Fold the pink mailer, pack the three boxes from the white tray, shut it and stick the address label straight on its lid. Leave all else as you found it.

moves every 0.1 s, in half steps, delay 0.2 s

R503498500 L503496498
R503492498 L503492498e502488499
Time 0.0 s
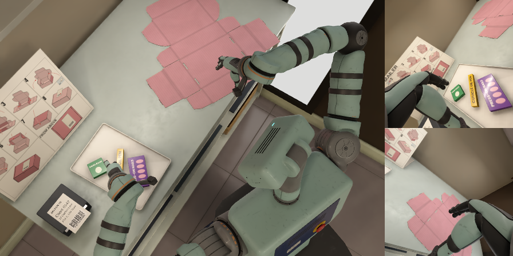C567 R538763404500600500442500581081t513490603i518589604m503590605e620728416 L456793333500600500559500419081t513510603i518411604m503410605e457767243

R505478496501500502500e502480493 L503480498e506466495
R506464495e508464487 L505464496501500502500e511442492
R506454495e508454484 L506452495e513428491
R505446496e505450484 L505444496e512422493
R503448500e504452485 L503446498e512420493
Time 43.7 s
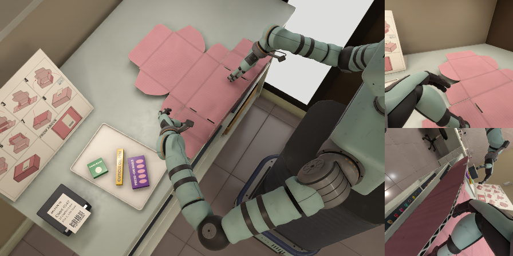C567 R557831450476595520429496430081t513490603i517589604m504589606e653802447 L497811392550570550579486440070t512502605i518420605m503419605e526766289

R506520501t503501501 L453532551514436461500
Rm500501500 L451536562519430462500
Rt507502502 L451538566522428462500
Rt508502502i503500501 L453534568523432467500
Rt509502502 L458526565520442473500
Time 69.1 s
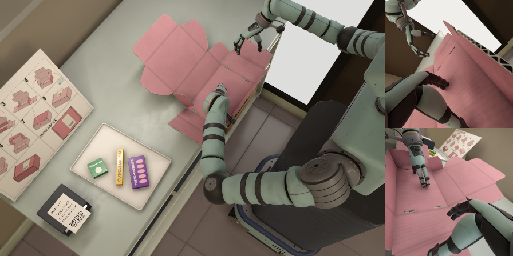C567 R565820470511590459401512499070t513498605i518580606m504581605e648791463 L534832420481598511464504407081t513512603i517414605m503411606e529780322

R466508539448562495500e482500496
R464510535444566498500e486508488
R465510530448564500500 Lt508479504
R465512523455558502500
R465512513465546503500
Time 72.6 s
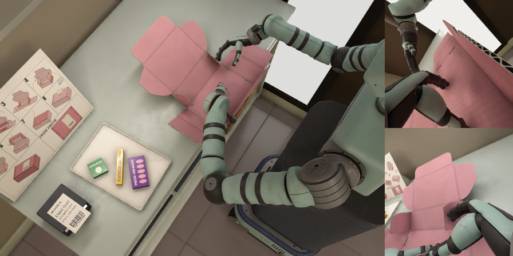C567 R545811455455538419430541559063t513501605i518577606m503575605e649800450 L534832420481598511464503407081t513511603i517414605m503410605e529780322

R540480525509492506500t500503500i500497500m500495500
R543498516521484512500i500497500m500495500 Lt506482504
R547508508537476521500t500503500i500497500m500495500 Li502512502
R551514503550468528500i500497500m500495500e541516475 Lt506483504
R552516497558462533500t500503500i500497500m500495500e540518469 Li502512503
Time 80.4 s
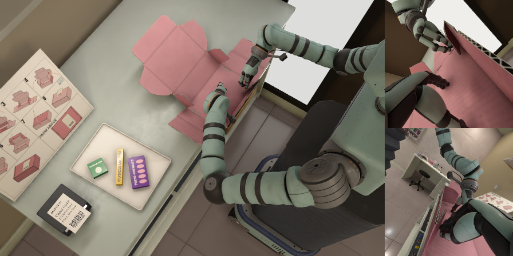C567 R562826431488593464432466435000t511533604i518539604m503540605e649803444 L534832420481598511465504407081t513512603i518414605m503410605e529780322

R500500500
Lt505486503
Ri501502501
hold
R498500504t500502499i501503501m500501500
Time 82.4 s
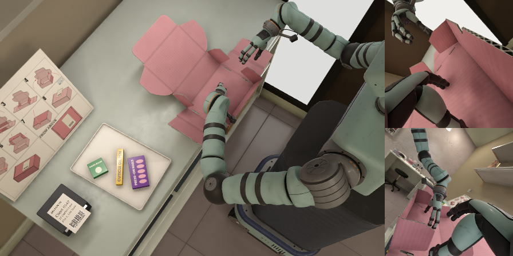C567 R563809450466586461429450450065t512500604i518578606m503578605e655801450 L534832420481598511465504406081t512512603i518414605m503410605e529780322

R498500501
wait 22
R531512520508508511500e535518470 L498522497
R567526536516520526500 L498520497
R589534542520526535500 Li501512502
R596538545525528539500
R585540537529524538500e556524399
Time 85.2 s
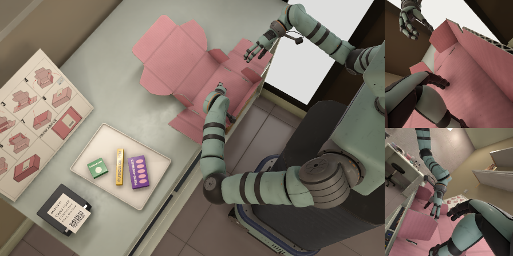C567 R573812456452583472431444453065t512500604i518578606m503578605e668806439 L534832420482598511465504406081t513512603i518414605m503410605e529780322

R569538525538520532500e545514412
R553536509549514521500e555500436
R545532498563508509500e557492445
R540532491574504501500e560486450
R537532486578504496500e559482448
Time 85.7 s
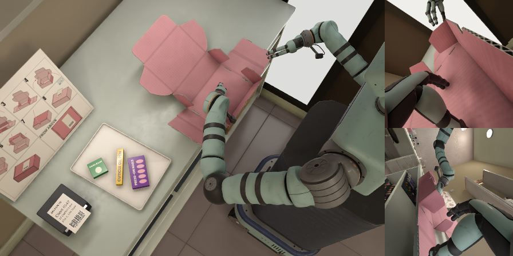C567 R591821464428569506439442446065t512500604i518578606m503578605e681809421 L534832420481598511465504406081t513512603i518414605m503410605e529780322

R530534486575502496500e551482447
R521540488570502502500e538484451
R507552493557502511500e518490460
R497560500544502518500e497500475
R485550510526502513500e487506499
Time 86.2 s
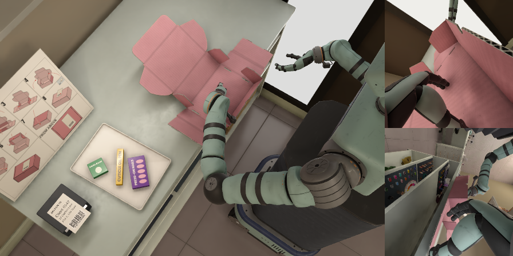C567 R601832462428544554437492423065t512500604i518578606m503578605e695805405 L534832420481598511465504406081t512512603i518414605m503410605e529780322

R474530519512500506500e478512518
R463514524
R456506528e460516526
R465498527493502497500e467512523
R478488521483502497500
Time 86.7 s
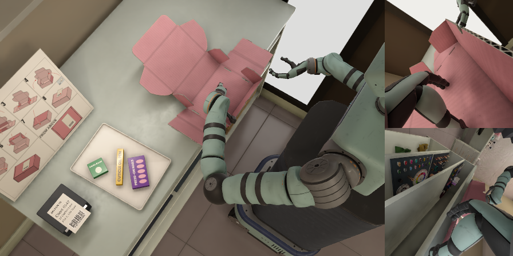C567 R596841465426527561437500423065t512500604i518578606m503578605e690807407 L534832420481598511465503406081t512511603i518414605m503410605e529780322

R490470514457500499500
R495450511433498499500
R494438502424494500500
R489434491426490503500
R483434483434488498500
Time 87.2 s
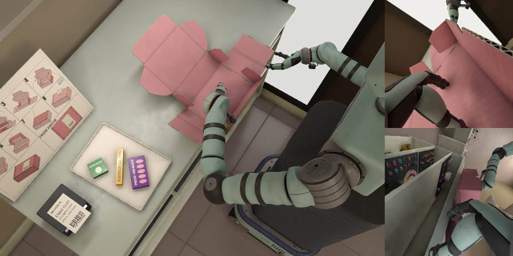C567 R591834470426549546437472428065t512500604i518578606m504578605e691805423 L534832420481598511465503406081t512511603i518414605m503410605e529780322

R478436479445482485500
R471438476454472474500
R466440473461464466500
R464448469468462466500
R460454465474466470500
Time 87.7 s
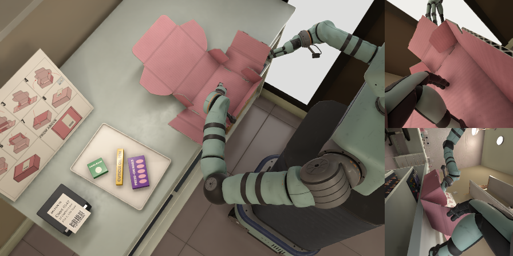C567 R585817462431573500442445440065t512500604i518578606m503578605e691794450 L534832420481598511465503406081t512511603i518414605m503410605e529780322

R455460454484472470500
R453468448494480470500
R471480462499488478500
R495494489500496493500
R536512526501506512500
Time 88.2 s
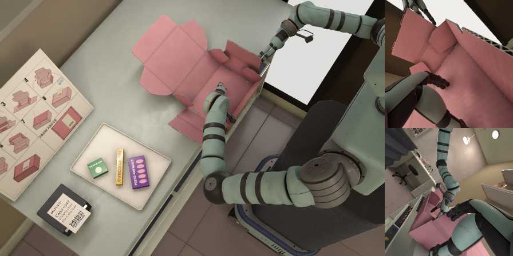C567 R576808451456586473443451434064t512500604i518577606m503578605e677785467 L534832420481598511465504407081t513512603i518414605m503410605e529780322

R569524549500514524500t500503500i500499500m500497500
R575512530499512520500t500509500i500492500m500492500 Li500512503
R566498492501506509500t500513500i500489500m500488500
R544516452500510500500t500512500i500489500m500488500 Li501512502
R521544426499516496500t500511500i500489500m500489500 Li501511502
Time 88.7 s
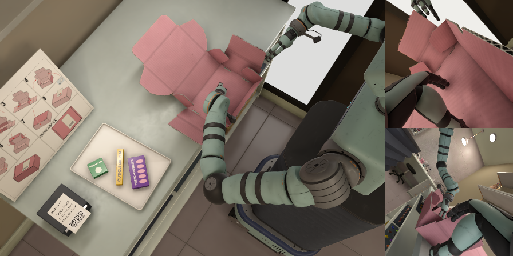C567 R587810456448582476444446437059t513504604i518575606m503575605e689786461 L534832420481598511465504407081t513511603i518415605m503410605e529780322

R495564417501518494500t501506499i500496499m500498499
R474572423501516494500t500499500i500498500m500498500
R455556436t500502500i500498500m500498500
R448534454t500508499i500493499m500496499
R449512477t500501500i500498500m500498500
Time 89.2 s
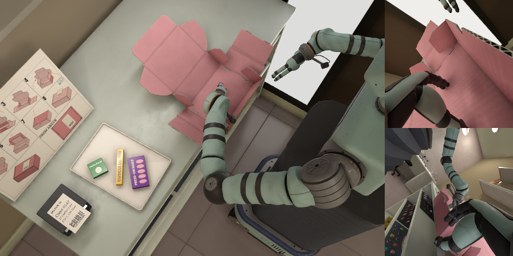C567 R590824436448584484434448445033t513516604i518562605m503562605e695795445 L534832420481598511465503407081t512511603i517415605m503410605e529780322

R456494497t500504500i500496500m500498500
R461482508t500498501i500502501m500500501
R468476513
R481472511i500502500
R492462506499502498500
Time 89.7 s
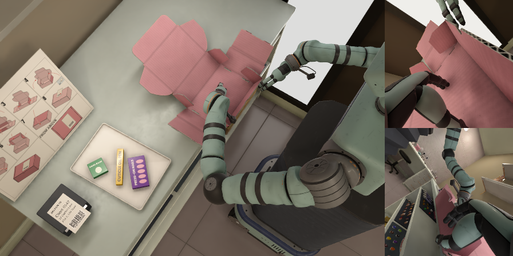C567 R578825432448584484434448445026t513520604i518558606m503559605e685798448 L534832420481598511465503407081t512511603i517415605m503410605e529780322

R500442503495502496500e501486522
R502426506491504491500
R482420527483508483500
R460430548478510476500 Li502512502
R442458556491502477500
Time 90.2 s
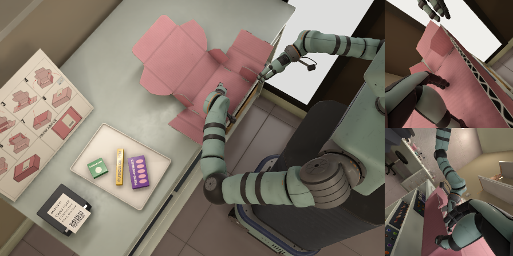C567 R577810435452586481430450449028t513519605i518560605m503559606e682792458 L534832420481598511465503407081t512511603i517415605m503410605e529780322

R431486554509490479500
R420500550525480477500
R410502546534474476500e367450541
R405500543538472473500e357444523
R413500537536472475500
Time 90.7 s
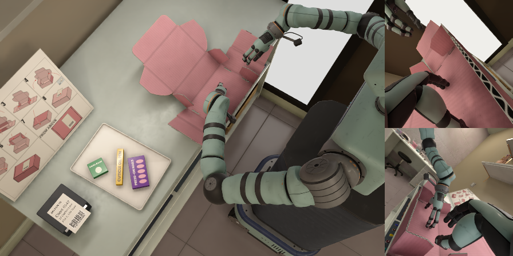C567 R562804448471594482424466445028t513519605i518560605m503559606e662782472 L534832420481598511465504406081t513511603i518415605m503410605e529780322

R445498522524482483500
hold
hold
Li500512502
hold
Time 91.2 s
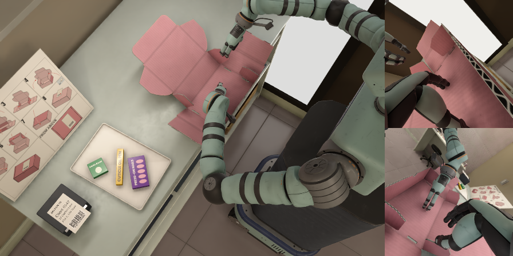C567 R545804456490600501433494426028t513519605i518560605m503559606e635771474 L534832420482598511465504406081t513511603i518415605m503410605e529780322

hold
R465500513513490491500
R436502524526478481500
R435502522528478480500
R453500516521484485500
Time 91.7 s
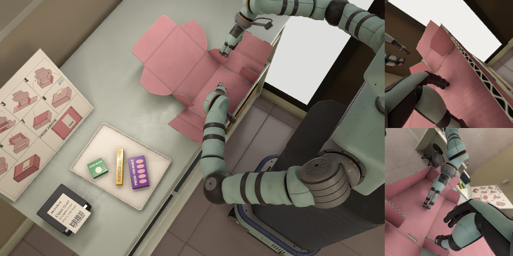C567 R541804458494600507436502423028t513519605i518560605m503559606e624766472 L534832420481598511465504407081t512511603i517415605m503410605e529780322

R475498510
R492498503504498499500
hold
R500500500
hold
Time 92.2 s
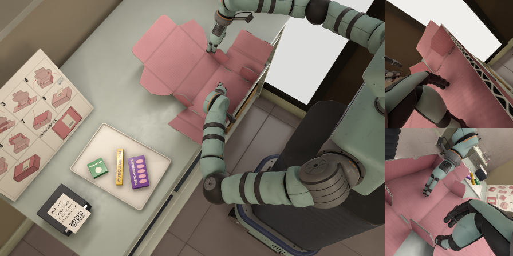C567 R533805462502598519445517418028t513519605i518560605m503559606e614761468 L534832420482598511465503407081t513511603i518415605m503410605e529780322

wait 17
Li500512502
hold
hold
hold
hold
hold
hold
hold
hold
R498502501
R500518507497498500500
R503536510494496502500t500504500i500497500m500496500
R502548513t500506500i500495500m500494500
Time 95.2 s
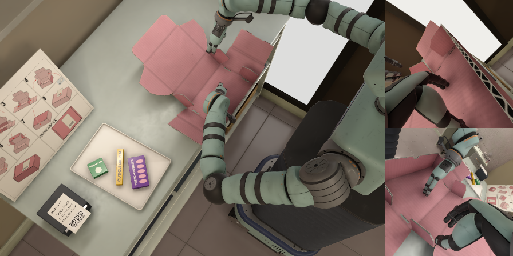C567 R533807462501598519446517418028t513519605i518560605m503559606e614762467 L534832420481598511464503407081t513511603i517415605m503410605e529780322

R500554514497498502500t500506500i500495500m500494500
R500552510t500505500i500494500m500494500
R499544508t500505500i500494500
R499534506t500505499i500497499m500498499
R501522504t501512496i499493497m500495498
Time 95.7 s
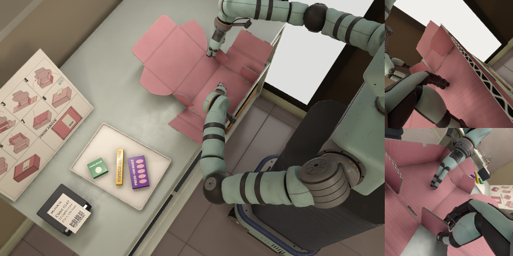C567 R533820465499599516447513416012t513527605i518552606m503551606e613767464 L534832420481598511464503407081t513511603i517415605m503410605e529780322

Rt500504500i500495500m500494500
R498502501i500498501m500496501
Rt499495501i500505501
Rt501509496i500496498m501498498 Li501512503
Rt502519491i499489495m501494496
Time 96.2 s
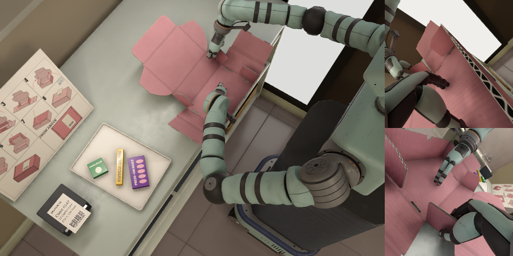C567 R533823465499599516447513416003t513531605i518548605m503546606e613768463 L534832420481598511464503407081t512511603i517415605m503410605e529780322

R502498499503502500500t503526487i499483492m501492495 Li501511502
R509490491512508506500t503522489m500491495 Li501511502
R519486482522514514500
R529486472528518522500t502521489m500491495
R536490467528518529500
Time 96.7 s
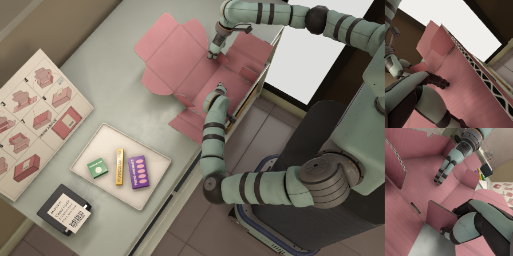C567 R535822464495597525441518421000t514535603i518546604m503545604e620771467 L534832420482598511465503407081t513511603i518415605m503410605e529780322

R542498465524512537500
R543504467521506539500
R528510478510502525500m501493498
R510512490 Li498511502
R500510497
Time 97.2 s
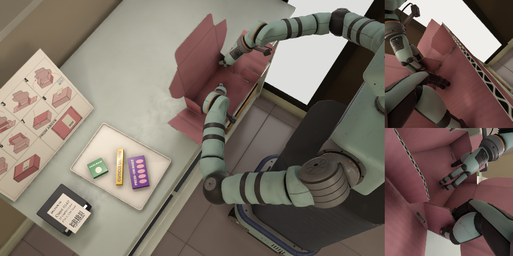C567 R543822457473585546429514431000t514535603i518546604m503544603e639779470 L534832420482598511464504407081t512511603i520415605m503410605e529780322

R499508498499500498500
hold
Li498511502
Rt502522488i498485492m499496498
hold
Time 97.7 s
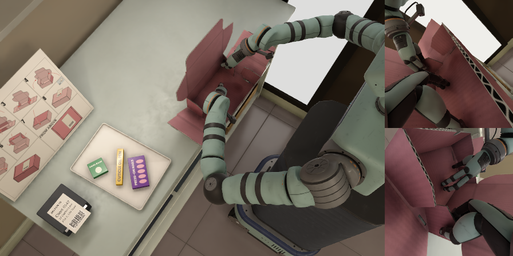C567 R544822456470584546429513431000t514535603i518546604m504543603e642781470 L534832420482598511464504407081t512511603i519415605m503410605e529780322

Li498511502
hold
Rt501523488m501497500 Li497511502
hold
Li498511502
hold
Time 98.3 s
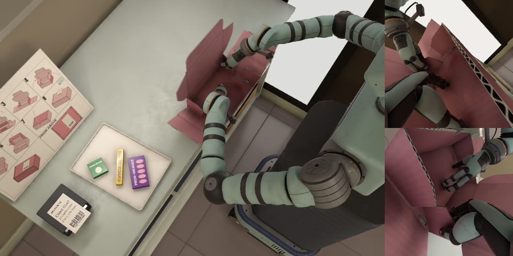C567 R544822456470584546429513431000t514534603i521545604m503543602e642782470 L534832420482598511464504407081t512511603i517415605m503410605e529780322

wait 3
Rt502524488i495485492m500498500 Li501510502
hold
hold
Li501510502
Li502510502
hold
hold
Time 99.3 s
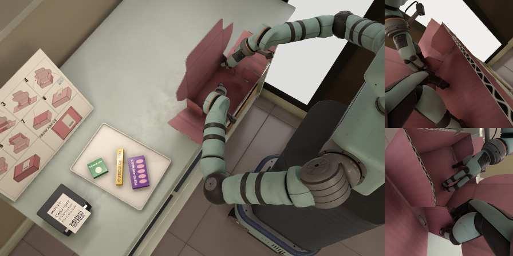C567 R544822456470584546429513431000t514534603i520545604m504543603e642781470 L534832420481598511464504407081t513511603i517416606m503410605e529780322

hold
Ri497484491m500499501 Lt504488502
Li502509501
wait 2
Li502511502
Li502513503
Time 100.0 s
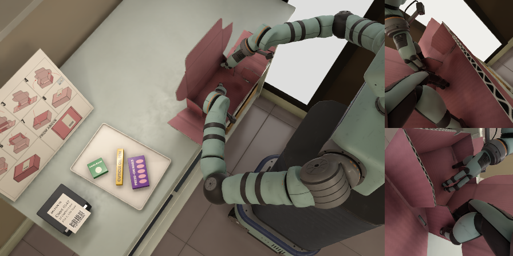C567 R544822456470584546429513431000t513535603i516545604m504544603e642782470 L534832420481598510465503406081t513510603i517415605m503410605e529780322

hold
Li502511502
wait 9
Rt502522488m500499501
hold
hold
hold
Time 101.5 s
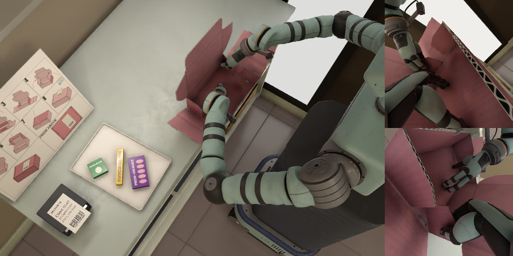C567 R544822456471584546429513431000t513535603i516545604m504544604e642781470 L534832420481598510465503406081t513510603i518415605m503410605e529780322

hold
hold
R498506501t501522489i501482490m500498500
hold
hold
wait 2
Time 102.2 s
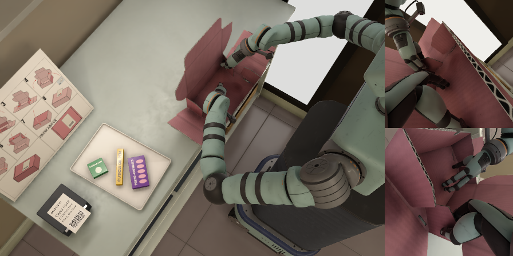C567 R544822456471584546429513431000t512535603i516546604m503544604e642782470 L534832420481598510465503406081t513510603i518415605m503410605e529780322

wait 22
Rt501522489i500481489m500499500
hold
hold
Ri499482490
hold
hold
hold
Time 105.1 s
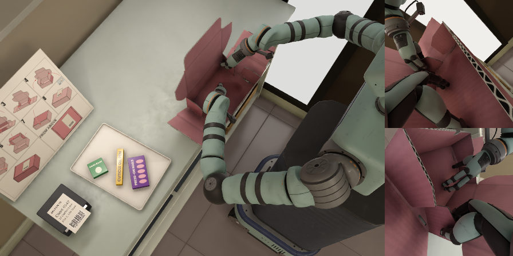C567 R544822456470584546429513431000t512535603i517545604m503544604e642782470 L534832420481598510465503406081t513510603i518415605m503410605e529780322

hold
hold
hold
hold
hold
hold
hold
hold
hold
hold
hold
hold
hold
hold
hold
hold
Rt502522489m500500501
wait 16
Rt502521489i499481489m500498499
hold
hold
R500506500499500498500
R502506499500500500500 L499518498t502486503i501511503m500504501
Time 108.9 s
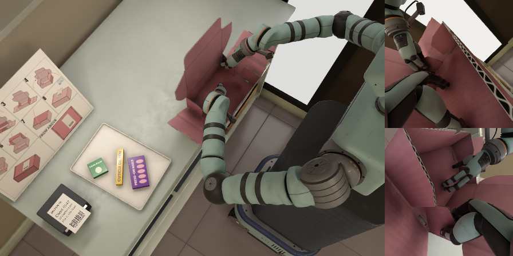C567 R544822456471584546429513431000t512535603i518545604m503544605e642782470 L534832420481598510465503406081t513510603i518415605m503410605e529780322

R500508497503500500500 L499506498t500489502i500508501m500510501
R500508497504500502500 L499488498t500490501i500505500m500511500
L499456496502502499500i500503500m500504500
R503506498501500502500i498482490m500500501 L500422493506502498500i500502499m500503500
L497398482508502497500t500490501i500506500m500505500e476464473
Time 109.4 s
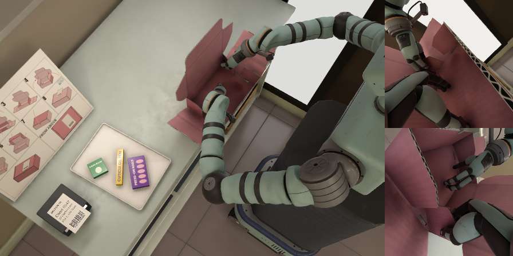C567 R544823456468582548428512432000t512535603i518545604m503544604e643783469 L533828420482598511464503407068t513501604i518420606m503420605e528778321

L492390471509504496500t499499500i500500499m500502500
Rm501498499 L476418463509504496500i500499500
L458452454506504498500t500504500
L428472436504504499500
L403480419504506499500
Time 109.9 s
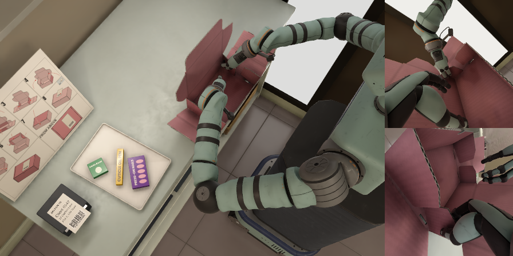C567 R544823456467581549428512432000t512535603i518545604m504545605e644783469 L528806412484597518462511408064t512499604i518422605m503422605e522768310

L392486410503506500500
L394492406503506500500
L413500398504506499500
L432508391506508501500
L445520395506508501500
